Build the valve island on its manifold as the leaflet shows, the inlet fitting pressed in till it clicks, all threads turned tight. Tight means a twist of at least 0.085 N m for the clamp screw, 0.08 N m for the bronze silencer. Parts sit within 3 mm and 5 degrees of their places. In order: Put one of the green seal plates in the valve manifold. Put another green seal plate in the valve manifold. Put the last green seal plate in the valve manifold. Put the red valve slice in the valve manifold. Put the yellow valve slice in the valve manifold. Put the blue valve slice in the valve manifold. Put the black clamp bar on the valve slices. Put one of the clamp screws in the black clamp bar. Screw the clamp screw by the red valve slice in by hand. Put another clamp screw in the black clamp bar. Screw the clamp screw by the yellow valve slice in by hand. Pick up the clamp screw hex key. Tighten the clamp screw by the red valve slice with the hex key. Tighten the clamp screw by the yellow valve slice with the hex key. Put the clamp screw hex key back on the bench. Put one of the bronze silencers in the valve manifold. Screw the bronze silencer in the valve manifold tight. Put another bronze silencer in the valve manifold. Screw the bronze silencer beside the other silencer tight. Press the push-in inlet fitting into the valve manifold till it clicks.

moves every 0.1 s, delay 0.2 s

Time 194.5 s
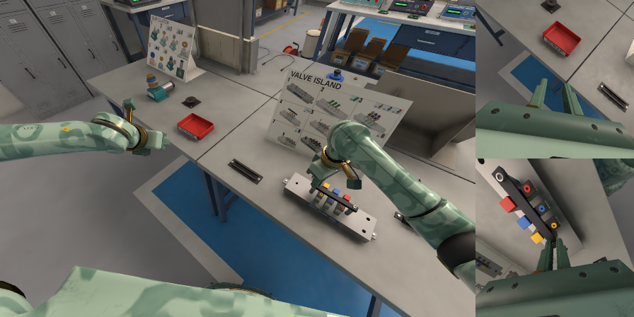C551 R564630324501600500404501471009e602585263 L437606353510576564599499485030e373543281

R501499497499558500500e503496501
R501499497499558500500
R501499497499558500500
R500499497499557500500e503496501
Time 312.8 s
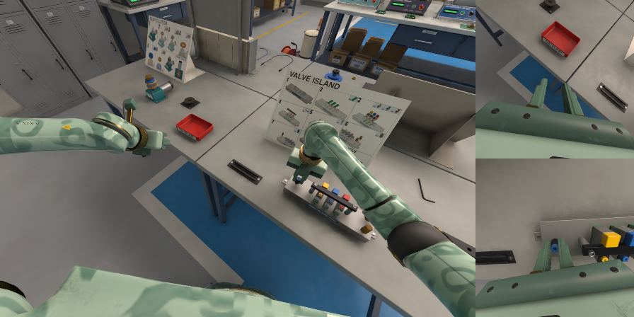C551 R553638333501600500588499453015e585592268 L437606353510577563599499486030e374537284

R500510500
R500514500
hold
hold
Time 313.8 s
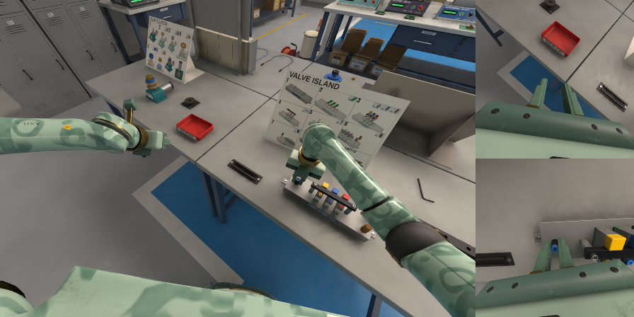C551 R553640333501600500588499453015e585592269 L437606353510577563599499486030e374538284

hold
R500495500
hold
hold
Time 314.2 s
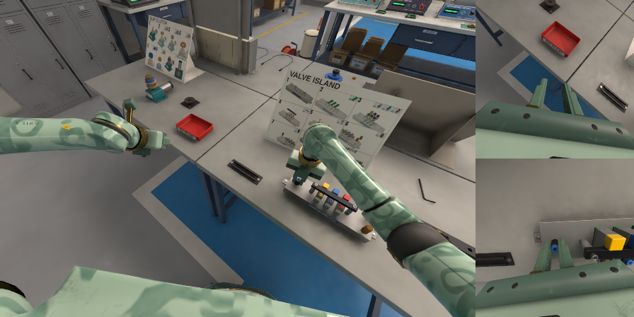C551 R553639332501600500588499453015e585592268 L437606353510577563599499486030e374537283

R500498500
R500500500500500500511
hold
hold
R500501499
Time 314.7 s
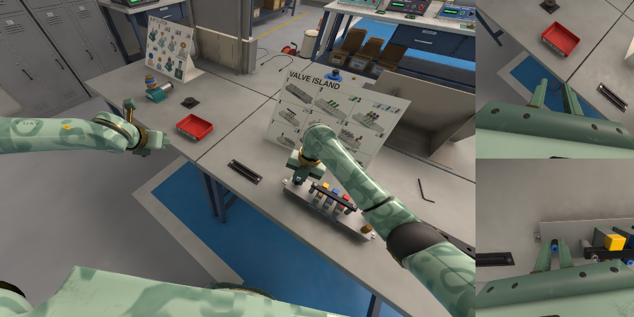C551 R553639333501600500588499453026e584592268 L437606353510577563599499486030e374537284

R500498499
R500485499
R499469498501500500514
R494459493508496496500e510495500
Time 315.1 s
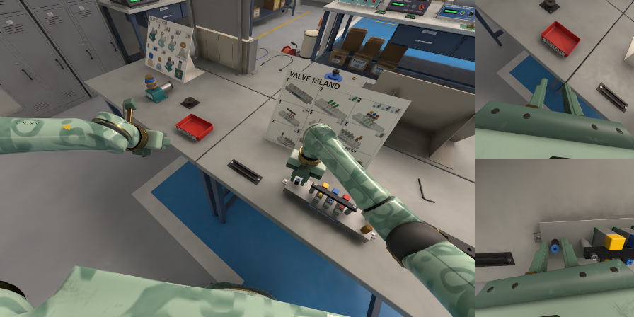C551 R553637333501600500588499453026e585591269 L437606353510577563599499486030e374537284

R488456486516492492500e512499493
R479461477526487488500e511508483
R473467472533485486500
R474474473531486489500
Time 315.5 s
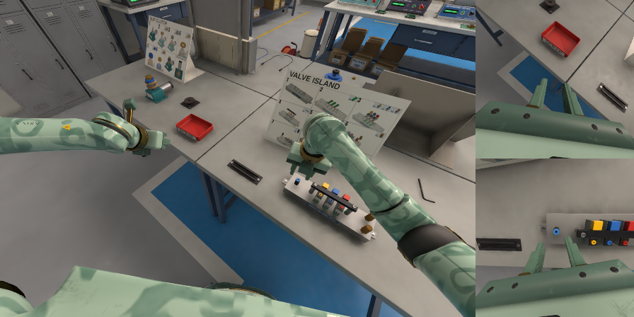C551 R546619326511595529594499465040e590591266 L437607353510577563599499486030e374537284

R481481480523489493500
R490491490512494497500
R496498496
hold
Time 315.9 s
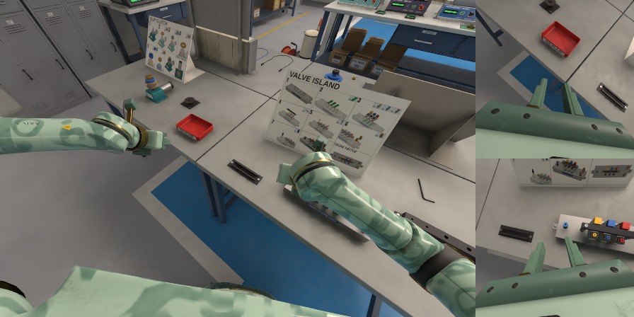C551 R540612320514582556597499477040e592595259 L437606353510577563599499486030e374538284

hold
hold
hold
R500500500
